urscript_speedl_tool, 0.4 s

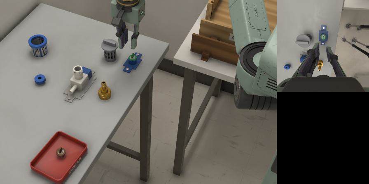R -29 859 971, -1 100 0, 91 0 -40, 22. Camera 1820, 0 75 67, 100 0 0

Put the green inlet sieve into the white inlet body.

speedl(in_tool([0.041, 0.002, 0.132, 0.00, 0.00, 0.00]), a=5)
rq_move(208)
